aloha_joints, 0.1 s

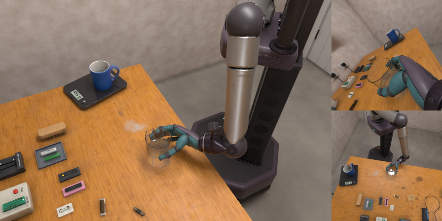R joints -88 80 10 75 90 -85 54, 250 542 69, 73 62 -29, 64 -77 0, 73, tips 15 3 124, 21 90 125, 4 91 126, -13 91 122, -27 89 109. Torso joints 711. Camera 57 1057 808, 21 -66 -72, -95 -32 1
[-1.531, 1.392, 0.171, 1.303, 1.565, -1.489, 0.935, 0.76, 0.015, 0.003, 0.124, 0.021, 0.090, 0.125, 0.004, 0.091, 0.126, -0.013, 0.091, 0.122, -0.027, 0.089, 0.109, 0.711]

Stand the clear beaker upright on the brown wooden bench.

[-1.531, 1.394, 0.172, 1.299, 1.565, -1.490, 0.933, 0.72, 0.015, 0.002, 0.124, 0.021, 0.091, 0.125, 0.004, 0.092, 0.126, -0.013, 0.092, 0.122, -0.027, 0.089, 0.109, 0.711]
